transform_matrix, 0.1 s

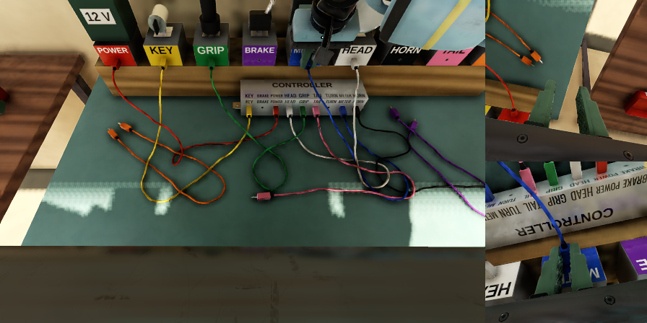R 644 -149 127, 33 -1 -94, 0 100 -1, 11. L 440 402 200, 31 -1 -95, 1 100 -1, 27. Base. Head 0 60. Camera 191 0 461, 50 0 -87, 0 -100 0
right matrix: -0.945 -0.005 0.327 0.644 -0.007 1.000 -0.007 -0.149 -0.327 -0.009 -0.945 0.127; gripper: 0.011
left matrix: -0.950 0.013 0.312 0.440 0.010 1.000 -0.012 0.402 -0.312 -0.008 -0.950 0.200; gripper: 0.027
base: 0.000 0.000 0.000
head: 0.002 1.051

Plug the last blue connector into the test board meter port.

right matrix: -0.945 -0.005 0.327 0.643 -0.004 1.000 0.001 -0.149 -0.327 0.000 -0.945 0.127; gripper: 0.026
left matrix: -0.950 0.013 0.312 0.441 0.010 1.000 -0.012 0.402 -0.312 -0.008 -0.950 0.200
